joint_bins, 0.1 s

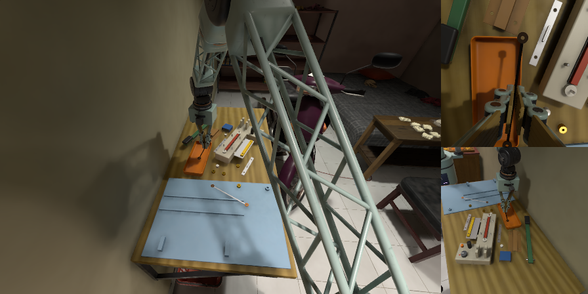R joints -25 47 92 0 42 37, 793 365 103, -1 0 -100, -20 -98 0, 3. Torso joints 145. Camera 63 217 760, 73 6 -68, 9 -100 0

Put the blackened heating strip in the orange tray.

125 129 130 128 124 125 0 128
